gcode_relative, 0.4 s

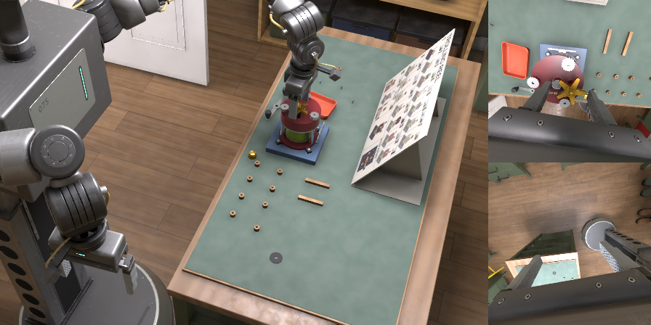R 441 -371 458, 0 0 -100, -99 -10 0, 110. L 551 432 184, 0 0 -100, -11 -99 0, 70. Base. Camera 868 -813 1418, -23 61 -76, 93 37 2

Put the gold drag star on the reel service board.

T2 G91 G1 X0.9 Y-0.6 Z-0.4 A-0.1 B0.0 C-46.9 S69.7
